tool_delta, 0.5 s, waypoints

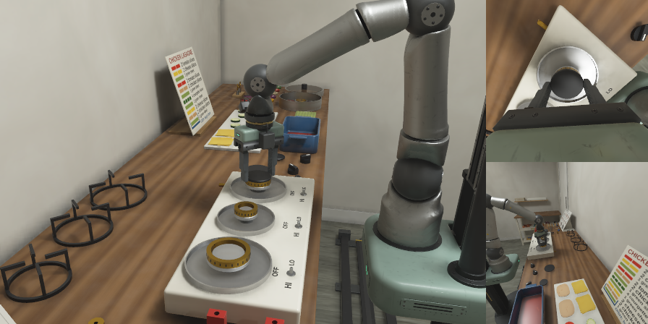R 41 412 937, 0 100 0, 88 0 48, 65. Base. Camera 518, 0 38 93, 100 -1 0

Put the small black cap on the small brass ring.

R501502490500500500512 B500500500
